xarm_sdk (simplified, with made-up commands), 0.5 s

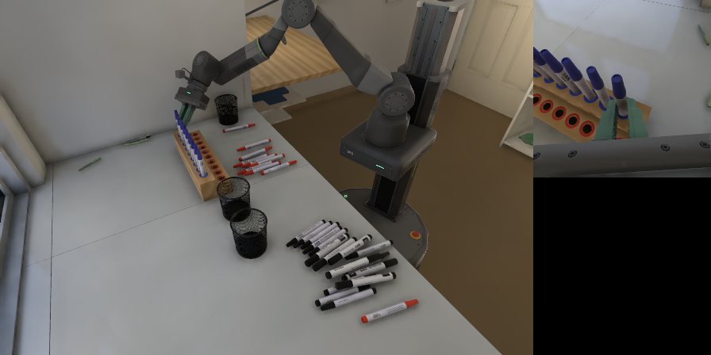R 634 -473 932, 73 15 -67, 20 -98 0, 12. Base. Camera 1084 435 1503, -51 -56 -65, -71 70 -4
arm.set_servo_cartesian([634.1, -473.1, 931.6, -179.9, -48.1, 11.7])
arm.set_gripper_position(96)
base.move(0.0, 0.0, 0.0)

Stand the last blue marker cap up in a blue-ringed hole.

arm.set_servo_cartesian([633.8, -473.2, 927.1, -179.9, -48.1, 11.7])
arm.set_gripper_position(212)
base.move(-0.1, 0.0, 0.0)
